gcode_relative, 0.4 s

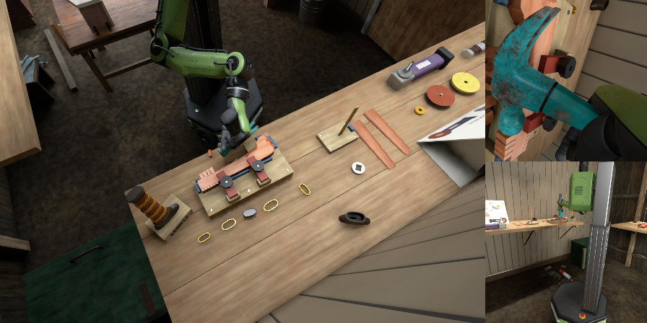R 475 -627 977, -26 -87 -42, 95 -16 -26, 0, tips 10 56 116, 19 40 117, 6 41 68, -10 39 60. Base. Camera 715 -894 1623, -23 36 -90, 85 52 -1

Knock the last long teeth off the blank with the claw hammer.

G91 G1 X0.0 Y0.0 Z0.0 A0.0 B0.0 C0.0 S0.4
M100 (thumb) -5.2 -26.6 14.1
M100 (index) -2.4 25.4 12.2
M100 (ring) -0.1 0.0 -1.2
